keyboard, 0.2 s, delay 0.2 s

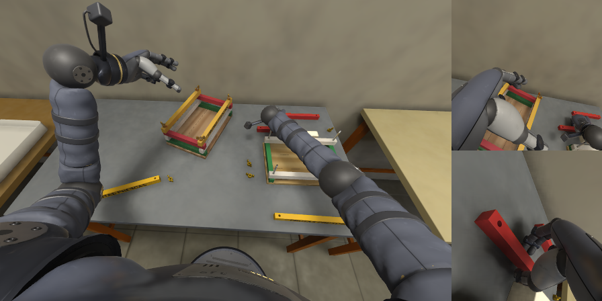R 251 606 569, 50 87 -1, 4 -1 100, 30, tips 15 24 124, 23 69 126, 6 69 125, -10 40 66, -22 39 60. L -141 264 446, 78 58 21, 25 1 -97, 96, tips 15 12 123, 23 -106 124, 6 -106 125, -10 -40 67, -22 -39 60. Base. Camera 624, 0 81 59, 100 0 0

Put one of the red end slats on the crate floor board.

R> x19 thumb 0 7 -1 index 0 -6 0 middle 0 -6 0
